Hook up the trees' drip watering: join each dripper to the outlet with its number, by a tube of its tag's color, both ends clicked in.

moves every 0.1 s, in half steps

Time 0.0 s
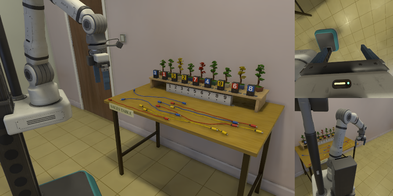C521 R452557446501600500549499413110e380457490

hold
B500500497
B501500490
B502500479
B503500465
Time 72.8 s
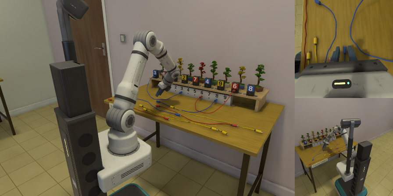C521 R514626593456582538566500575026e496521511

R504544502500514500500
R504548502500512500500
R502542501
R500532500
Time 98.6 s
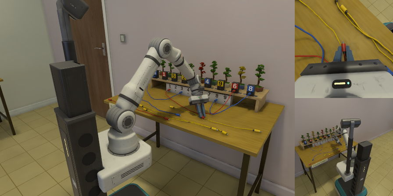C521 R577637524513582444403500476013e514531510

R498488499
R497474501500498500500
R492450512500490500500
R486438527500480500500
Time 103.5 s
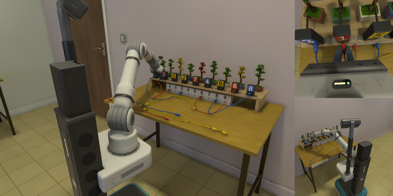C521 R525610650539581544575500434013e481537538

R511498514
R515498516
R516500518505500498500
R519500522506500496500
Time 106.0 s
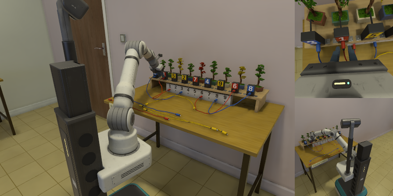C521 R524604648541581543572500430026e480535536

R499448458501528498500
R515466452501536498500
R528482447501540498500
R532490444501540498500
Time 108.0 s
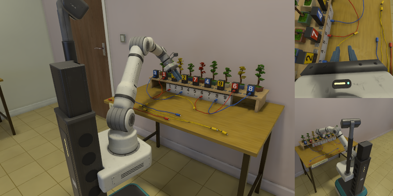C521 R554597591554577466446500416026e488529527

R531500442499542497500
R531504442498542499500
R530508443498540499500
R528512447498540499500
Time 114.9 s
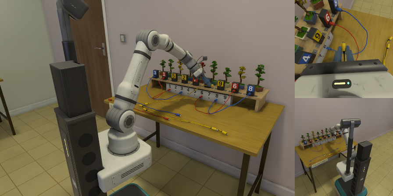C521 R597598557565574482474500403013e499520505

R536524499500460500500
R533528500500460500500
R532534497500458500500
R529536498502458501500
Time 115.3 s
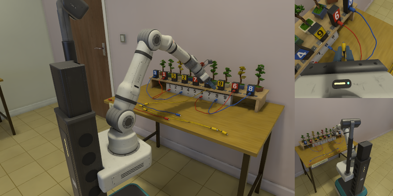C521 R604604557568573501502500400013e502519501

R527540499502460501500
R524542500500460500500
R524544500500460500500
R523546502499460502500
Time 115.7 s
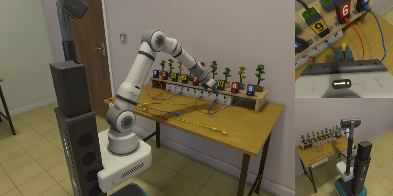C521 R609612557565574520530500405013e507521498

R519536502502468501500
R512528503500476500500
R510522502500480500500
R509522504500480500500
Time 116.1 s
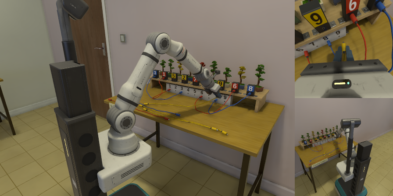C521 R612619557560574532547500412013e512523497

R510522502500482500500
R508520506500482500500
R508520506500482500500
R508524506500482500500
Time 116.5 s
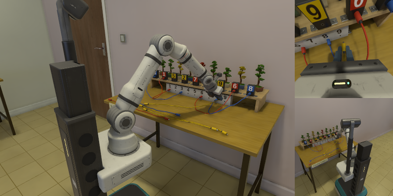C521 R615623558555574539557500418013e516526497

R508524506500482500500
R509528509500478500500
R513538510502472501500
R515536511503474499500
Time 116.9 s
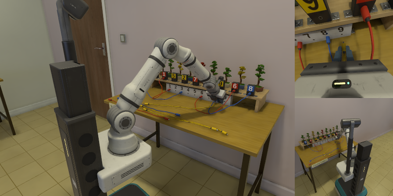C521 R617629559549574546569500427013e522530497

R510528511501480498500
R504512506
R501504503500496500500
R500500500
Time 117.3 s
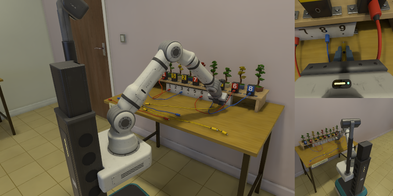C521 R618633561545573551575500434013e526533497

hold
hold
R507498508
R517496516
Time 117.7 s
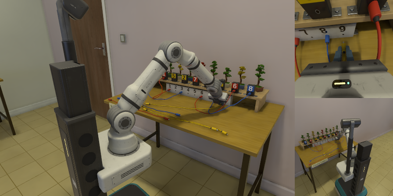C521 R619633562545573551575500434013e526534498

R524496524
R524496524
R521498521501500498500
R517500516
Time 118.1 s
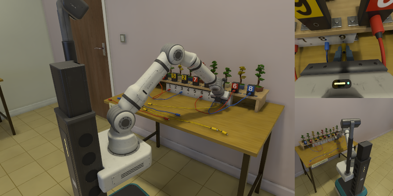C521 R623633566545573551575500434013e529537500

R511498514
R513498515
R516498518502500496500
R518498519503500497500
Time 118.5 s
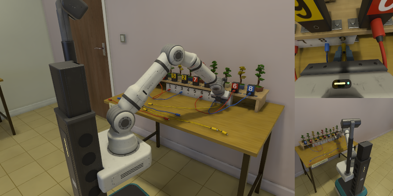C521 R624633567544574551575500434013e529538501

R519498522
R522500523504500495500
hold
hold
hold
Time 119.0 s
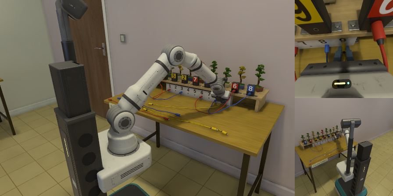C521 R624633567544574551576500434013e530539501

R512500512
R506500507501500498500
R502500501
R498500499
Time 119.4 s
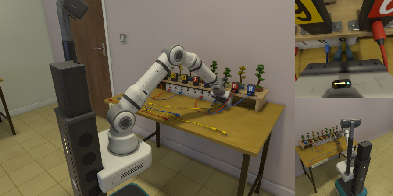C521 R624633567545573551576500435013e529538501

R497500497
hold
hold
R497500497500500500513
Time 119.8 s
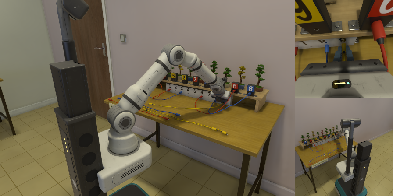C521 R624633567545573552575500434013e529538501

hold
hold
hold
R498498499
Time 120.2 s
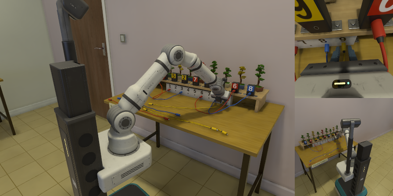C521 R624633567545573551575500434026e529538501

R495488496
R488476488499498502500
R470462473499490502500
R448456463499482502500
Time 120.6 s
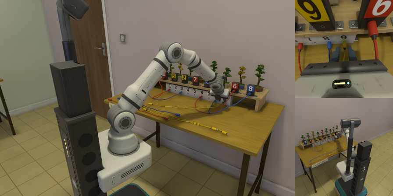C521 R620628564542574553578500438026e527534498

R425466462499472502500
R408484469497464501500
R401496481497460501500
R397498495497458501500
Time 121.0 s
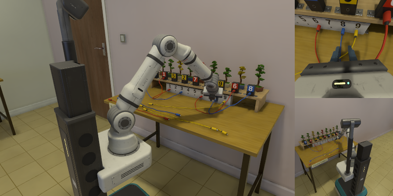C521 R602624558529574560591499458026e519526492

R394496507497456503500
R393498513497456503500
R392496515497458503500
R393496518497458501500
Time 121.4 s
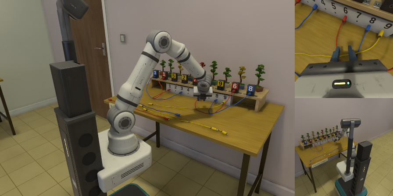C521 R581623561509576564599500486026e512521490

R393496518497456501500
R393498518497456501500
R393496518497458501500
R393496518496458500500
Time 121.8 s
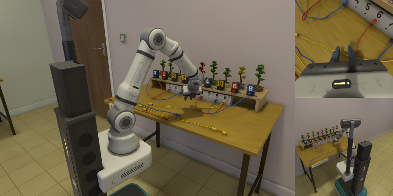C521 R560623564491577563599499515026e505517491

R394496516496458500500
R394496516497458501500
R396494517498458499500
R394496516498458499500
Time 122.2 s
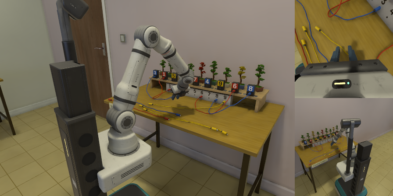C521 R538622567474579556590499543026e498515492

R394496516498458499500
R394496516496458500500
R396496517496458498500
R397496519498458499500
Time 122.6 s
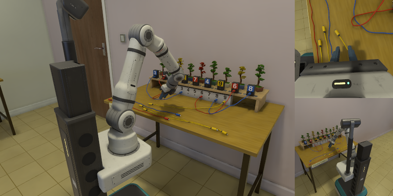C521 R517621571460581544574500567026e492513494

R402494522498458499500
R411496528498458499500
R435500543498460499500
R460504550498464499500
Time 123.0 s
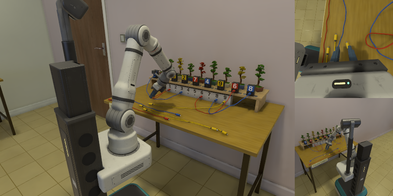C521 R501621578451582530552500586026e488514500

R484514541498474499500
R494518524500484500500
R499514508
hold
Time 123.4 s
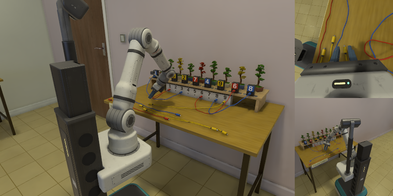C521 R499624582448582524543500590026e490518507

hold
hold
hold
R502508501501498498500
R502518501501494498500
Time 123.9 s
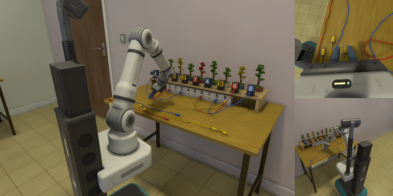C521 R500625582448582524542500591026e490518507

R504534502500490500500
R504544502500488500500
R504548502500492500500
R500542500500496500500
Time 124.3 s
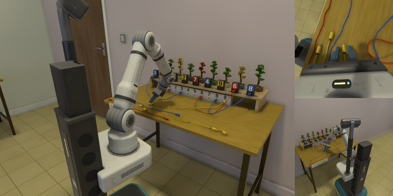C521 R500633582447582521536500593026e494521512

R500532500
R500524500
R500512500
hold
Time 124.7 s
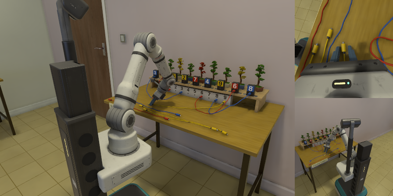C521 R500638582447582521536500593026e495524515

hold
R500500500500500500474
hold
hold
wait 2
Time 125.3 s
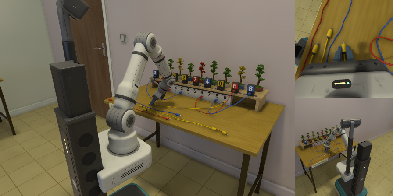C521 R500638582447582521536500593013e495524515

hold
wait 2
R500486500
R503472499500502500500
R512450497500510500500
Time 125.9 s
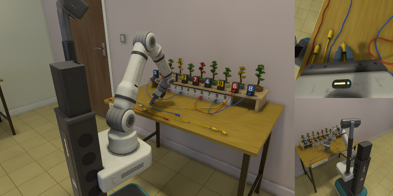C521 R501634582447582521537500593013e495523514

R527438495500520500500
R551444490500530500500
R568464487500536500500
R579480485500540500500
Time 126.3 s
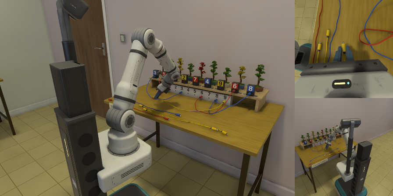C521 R511625580452582532556500583013e494518505

R579482485500540500500
R579482485500540500500
R579482485500540500500
R580482484500540500500
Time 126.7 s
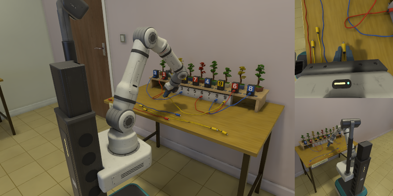C521 R527621577463582544577500564013e496517500

R580482484501540498500
R579482485499540497500
R579482485499540497500
R581482486500540500500
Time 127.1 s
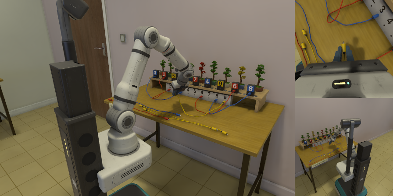C521 R543617574477582553591500541013e498516495

R580482484500540500500
R580482484500540500500
R579482485500540500500
R579482485500540500500
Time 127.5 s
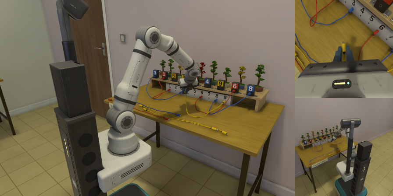C521 R560614571492582557599500514013e500516492

R581484486500540500500
R580482484499540497500
R580482484499540497500
R580480484501540498500
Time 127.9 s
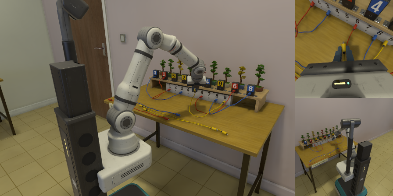C521 R576610568508582557599500486013e502516491

R580482484500540500500
R581486486500540500500
R580488488498540499500
R583492491499540497500
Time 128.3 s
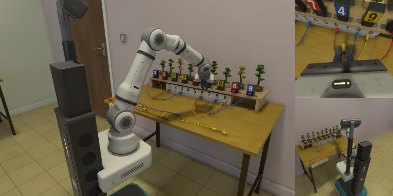C521 R592607565523582552591500459013e506518492

R583496496501540498500
R580506503500538500500
R573512509500534500500
R554514511500524500500
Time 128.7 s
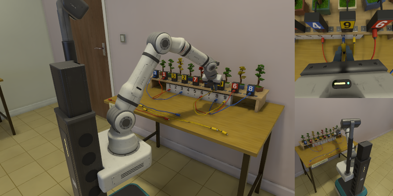C521 R608609566536582545579500438013e512523495

R535512509501516498500
R517506506
hold
hold
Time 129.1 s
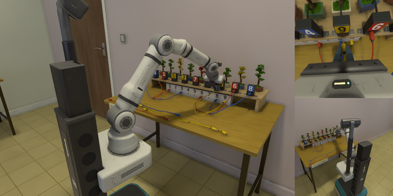C521 R611610567538581544576500434013e515525497

R498500499
hold
R503500503
R512500512500502500500
R520500520
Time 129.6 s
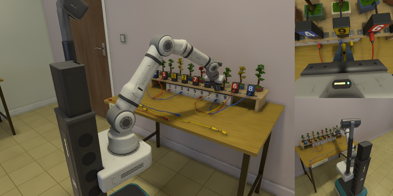C521 R612610569538582543575500434013e516526498

R521500522
R519498522
R515498520
R511500514
